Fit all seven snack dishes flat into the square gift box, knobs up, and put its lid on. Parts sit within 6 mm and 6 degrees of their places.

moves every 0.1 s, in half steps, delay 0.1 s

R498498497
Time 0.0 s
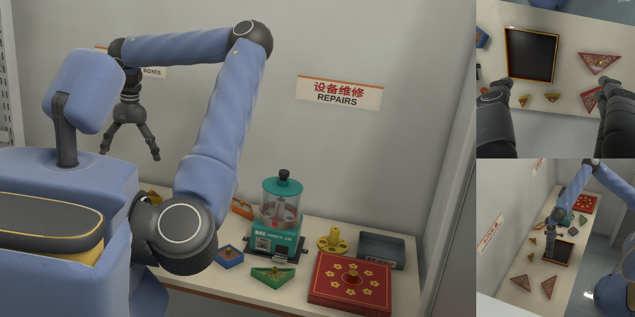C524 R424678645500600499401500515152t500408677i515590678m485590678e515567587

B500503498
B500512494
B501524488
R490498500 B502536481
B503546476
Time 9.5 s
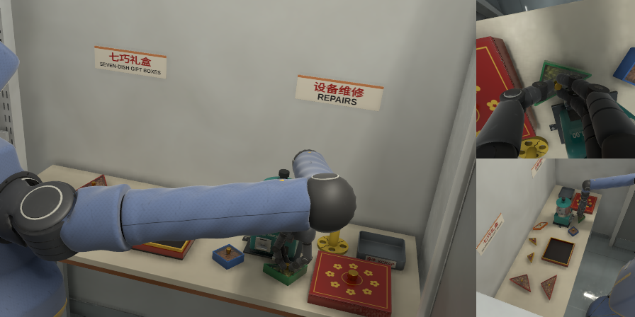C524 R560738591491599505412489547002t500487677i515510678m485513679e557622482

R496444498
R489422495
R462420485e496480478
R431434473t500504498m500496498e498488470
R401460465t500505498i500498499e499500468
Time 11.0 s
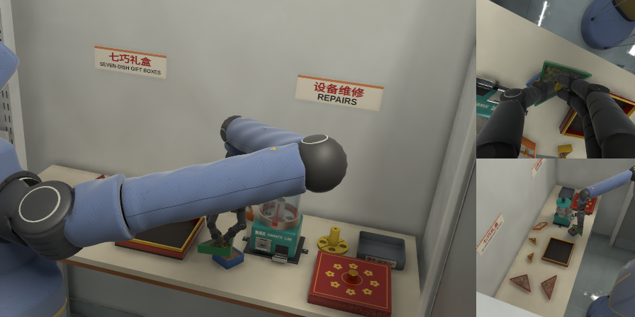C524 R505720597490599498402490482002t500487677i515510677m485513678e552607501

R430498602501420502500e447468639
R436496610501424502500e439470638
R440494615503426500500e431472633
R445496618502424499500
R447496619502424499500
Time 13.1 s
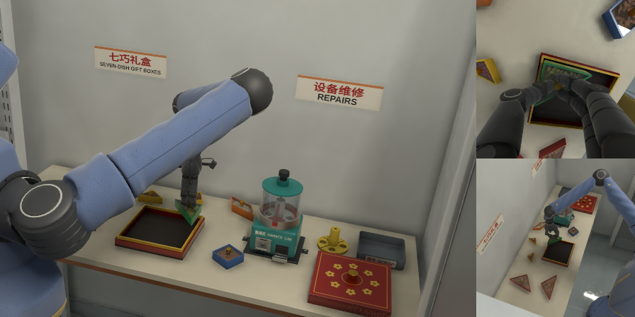C524 R475724652500600491497491400002t500487677i515510678m485513678e516593567

R499522498
R499522498
R497522500
R497520500
R500518500
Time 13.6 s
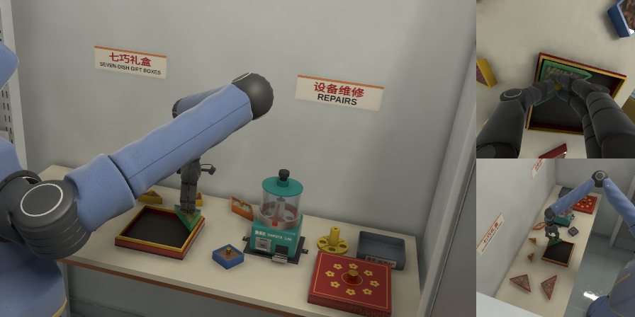C524 R475730651500600491497491400002t500487677i515510678m485513678e517598569

R500518500
R501516502
R501514502
R501510502
R499508498
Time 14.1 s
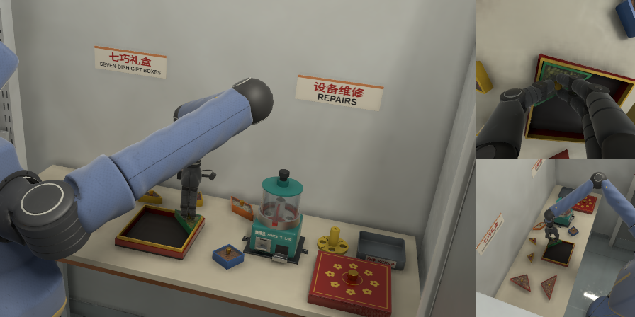C524 R475736652500600491497491400002t500487677i515510678m485513678e517601570

R499504498
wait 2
Rt500503499m500497499
R498498497t500500499i500502500m500500499
Rt500495500i500507501m500504500
R499494498t500492500i500510501m500507500
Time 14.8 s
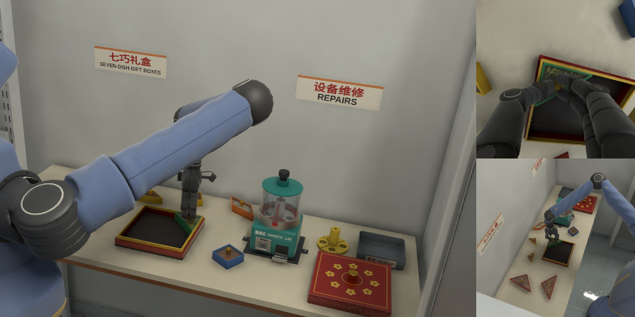C524 R475736652500600491497491400005t500486676i515512678m485513678e517602570

R500474500t500492500i500510500m500508500
R501454502500504500500i500505500e492476496
R513442511500524500500t500498500
R529440523498548501500m500501500
R552458541498566501500
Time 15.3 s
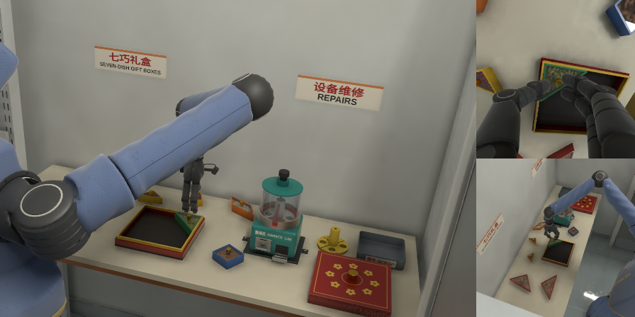C524 R479726654498600491480491402020t500478677i515520678m485521678e517597567

R568478554498576501500
R579494562500578500500
R583496564499578498500e498540521
R582496562499578498500e491538526
R581496565502578499500
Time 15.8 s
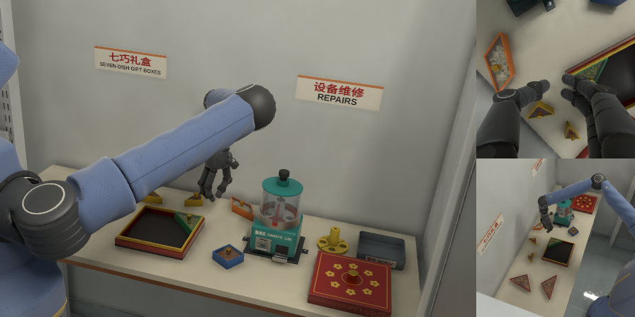C524 R500723671491599493421489440020t500478677i515520678m485521678e518606571

R583498564502578499500
R584498563502578499500
R579504562502574499500
R568510554500566497500
R543516536500544497500
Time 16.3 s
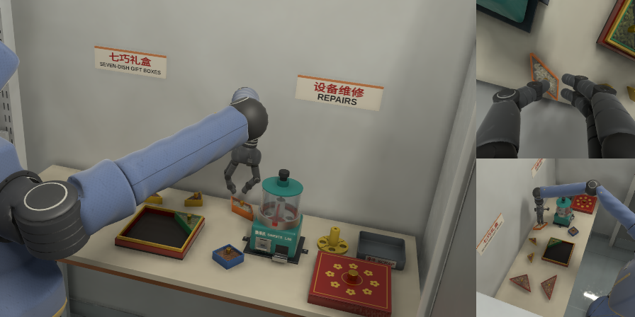C524 R522725687488599499401488504020t500478677i515520678m485521678e513618580

R518520519502524496500
R505512504
hold
R499496498502500499500
hold
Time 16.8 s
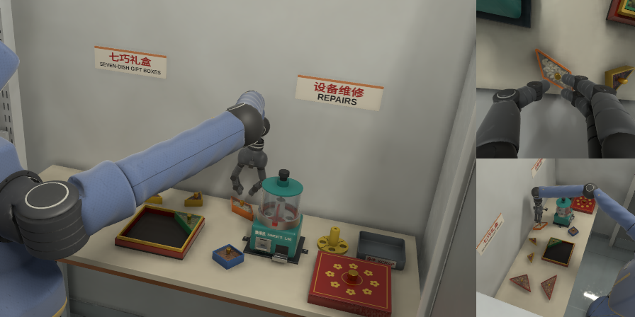C524 R525728690490599501402490515020t500478677i515520678m485521678e513622581

hold
hold
R496496498
hold
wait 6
R491510494
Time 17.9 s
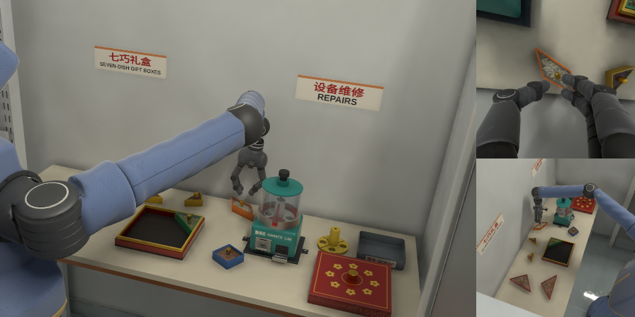C524 R525728690490599501402490515020t500478677i515520678m485521678e513622581

R486524490
R487534492
R492536496t500504500i500495500m500496500
R493534497t500505500i500494500m500495500e494524509
R496528498t500505500m500495500
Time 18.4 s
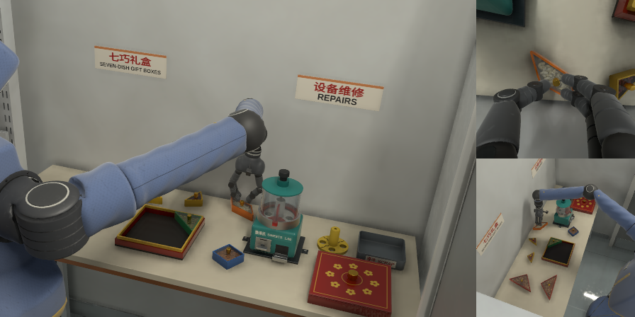C524 R523736689490599501402490515017t500480677i515518678m485520678e515625580

R496512498t500505500i500494500m500495500
Rt500505500i500494500m500495500
Rt500505500i500494500m500495500
Rt500500499i500494500m500499500
Rt500502499i500498499m500498499
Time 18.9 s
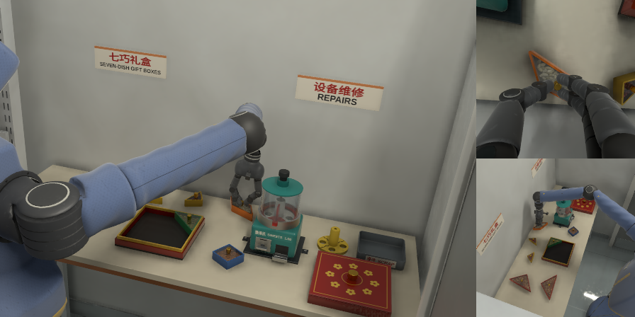C524 R523739689490599501402490515004t500486677i515510679m485514679e515627581

Rt500503498m500497498
Rt500505499
Rm500497499
hold
Rt500503499i500498499
Rm500496499
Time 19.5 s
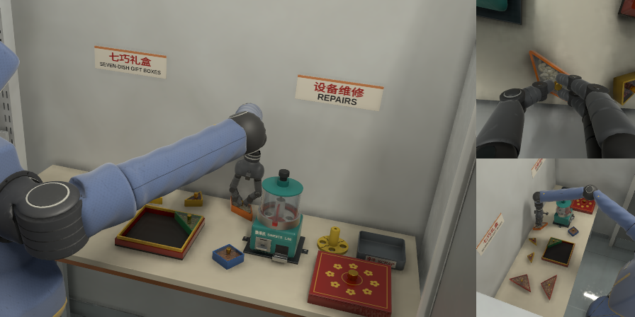C524 R523739689490599501402490515002t500487677i515509678m485514678e515627580

R499486498
R498472497
R496446498
R489426495500498500500
R465420486500492500500e492446496
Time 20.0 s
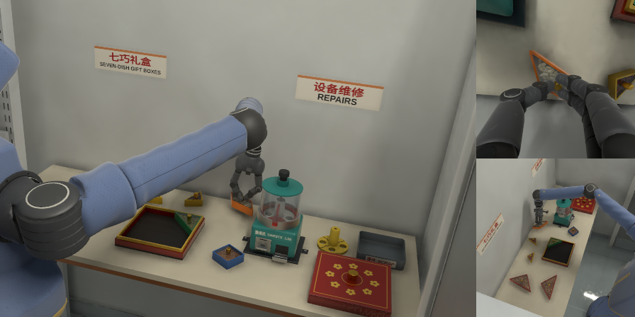C524 R523732689490599502402490515002t500487677i515509678m485514678e515624580

R439430473500486500500i500499500m500495498e498434484
R412456460500482500500t500504498e509454479
R393484451498480501500e515478477
R384498448498478501500e515488480
R382498449498480501500e510490486
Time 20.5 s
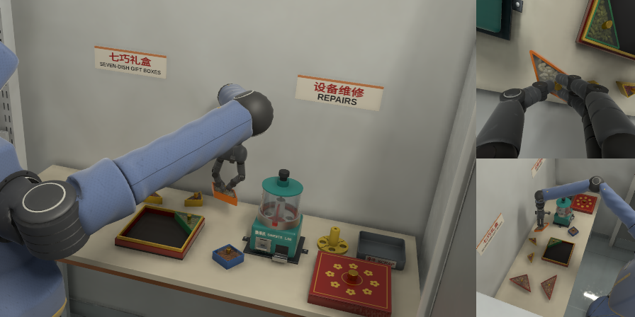C524 R499720678490600500400490498002t500487676i515509678m485514678e519608571

R382498449498480501500e504494492
R379496449500480503500e502496496
R381496450500480503500
R383498451498480501500
R389502452498482501500
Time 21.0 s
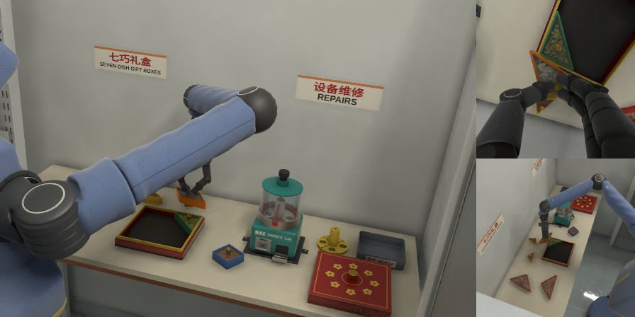C524 R472720666490600499402490482002t500487676i515509678m485514678e520606569

R400506456498484501500
R428512468500488503500e489508515
R457518481500492503500
R480510492
R493502497498498501500
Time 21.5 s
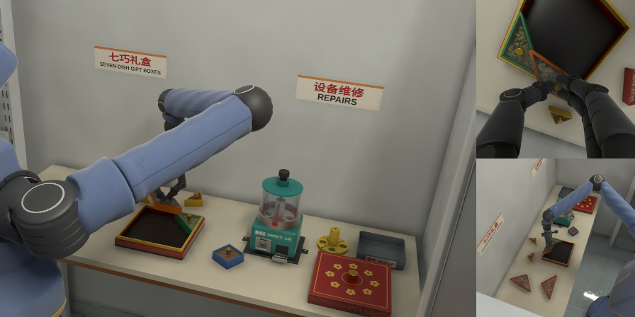C524 R453724658490599497405490471002t500487676i515509678m485514678e518606572

hold
hold
hold
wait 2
R496508498499496498500
R493518497497492500500t500503499
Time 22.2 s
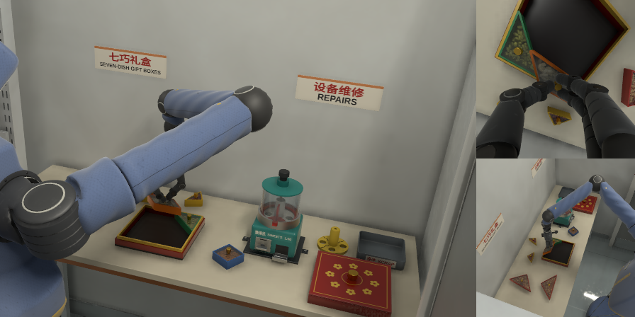C524 R453724658490599497405489470002t500487676i515509678m485514678e517607573

R493522497
R496522498t500502499i500499500
R496522498i500501500
R497520500m500496499
R498518501
